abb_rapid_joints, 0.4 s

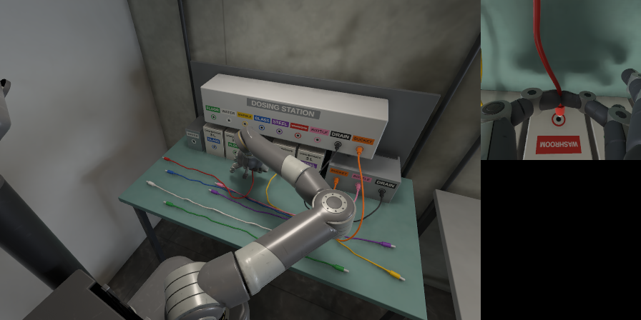R joints 39 81 92 107 -126 87 -55, 677 175 877, 40 13 -91, -20 98 5, 0, tips 0 -12 158, 30 93 177, 0 7 161, -30 93 177. Torso joints 676. Base. Camera -73 -213 1648, 65 40 -65, 50 -86 -2
MoveAbsJ [39.1,80.5,92.0,106.8,-125.6,87.3,-55.4], vmax, fine, tool0;
g_MoveTo 0.0;
Set_thumb [0.0,-12.4,158.1];
Set_index [30.3,92.9,176.5];
Set_middle [0.0,7.5,161.1];
Set_ring [-30.3,93.1,176.8];
Set_torso [675.8];
Set_base [0.0,0.0,0.0];

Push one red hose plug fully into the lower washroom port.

MoveAbsJ [37.3,80.2,91.5,102.6,-123.9,86.9,-57.8], vmax, fine, tool0;
Set_thumb [0.0,-3.0,152.6];
Set_index [30.3,94.0,176.6];
Set_middle [0.0,-9.5,150.6];
Set_ring [-30.3,93.7,176.5];
Set_base [0.1,0.0,0.0];
